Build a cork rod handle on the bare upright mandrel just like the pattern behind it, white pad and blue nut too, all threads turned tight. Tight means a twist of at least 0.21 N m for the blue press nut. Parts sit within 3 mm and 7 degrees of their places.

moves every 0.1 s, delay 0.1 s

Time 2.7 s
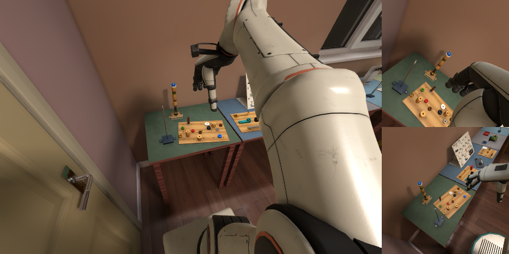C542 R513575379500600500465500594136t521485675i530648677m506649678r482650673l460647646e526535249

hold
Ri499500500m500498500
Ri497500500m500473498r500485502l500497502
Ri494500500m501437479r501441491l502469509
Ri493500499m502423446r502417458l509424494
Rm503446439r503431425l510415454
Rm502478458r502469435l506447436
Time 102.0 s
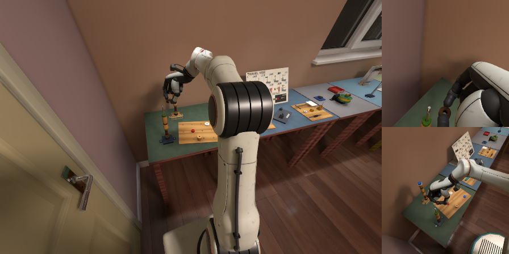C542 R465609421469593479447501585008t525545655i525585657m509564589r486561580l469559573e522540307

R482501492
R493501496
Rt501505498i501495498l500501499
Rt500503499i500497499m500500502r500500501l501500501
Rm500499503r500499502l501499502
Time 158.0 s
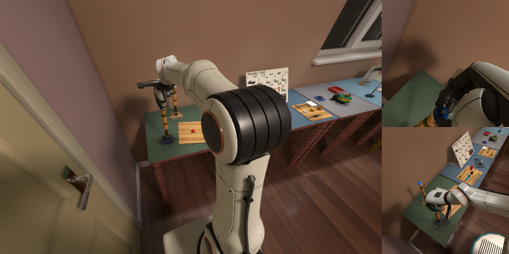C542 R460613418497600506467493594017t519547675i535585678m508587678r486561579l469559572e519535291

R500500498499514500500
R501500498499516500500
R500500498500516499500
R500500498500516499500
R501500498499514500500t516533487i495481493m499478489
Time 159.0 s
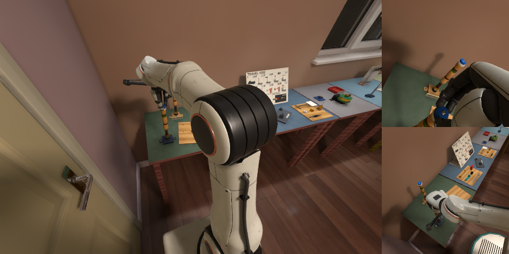C542 R459613418500600507504493600018t521546676i534585678m508587679r486561579l469559572e515535291

Rt499500500i501500500m500500501
R501498499t500499500i500501500m500501500
R501496499t501498500i499501500m500502500
R501492499500501500500t501498500i499502500m500502499
R502486499t501497500i500502500m500503500
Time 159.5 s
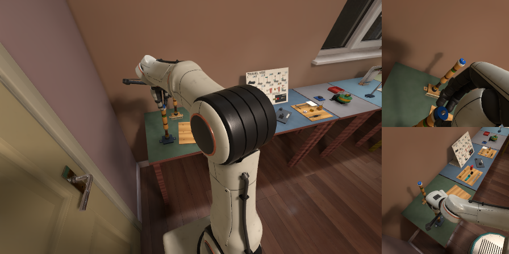C542 R459612417500600506505494600024t520544676i534588679m509590679r486561579l469559572e515536292

R503477498t501492500i500510499m500508499r500499502l500499502
R506470498t501490500i500512499m500510499r500497509l501497507
R516468495t500492501r500498506l501498505
R527470493t500496501i500504500r500499504l501498508
R531478491r500498505l501499506
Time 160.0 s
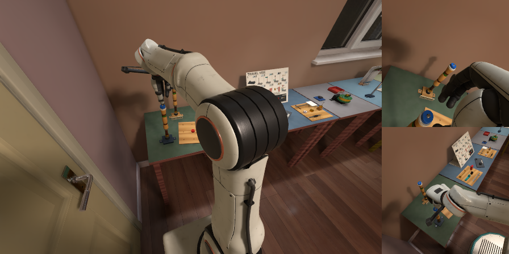C542 R464599416500600507505493600045t521533676i534600677m509600678r486558586l469557578e517535289

R530486492
R523493494r500499504
R516495496r500500503l500500501
R508498497
Rr500501502
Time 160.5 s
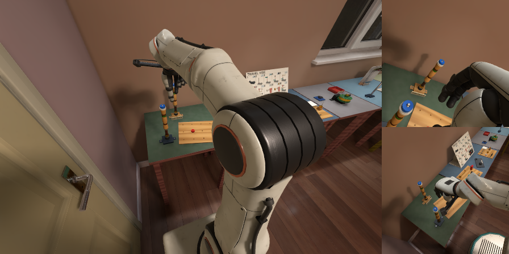C542 R476593413500600507505493600047t521533677i534600678m509600678r486556593l469556584e522533282

hold
hold
hold
hold
hold
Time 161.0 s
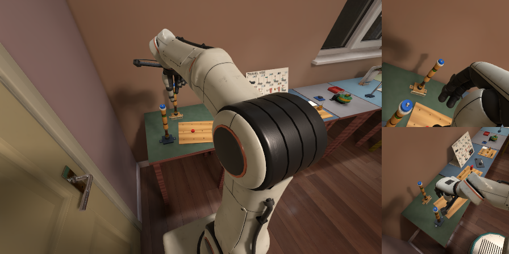C542 R476593413500600506505494600047t521533677i534600678m509600678r486557594l469556584e522533281

hold
hold
hold
hold
hold
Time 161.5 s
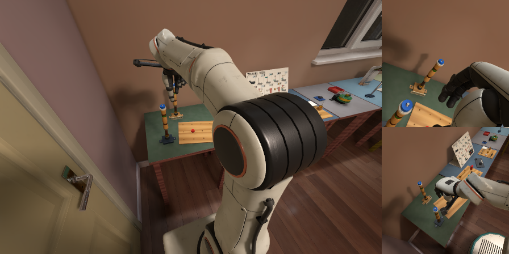C542 R476593413500600506505494600047t521533677i534600678m509600678r486557594l469556584e522533281

done
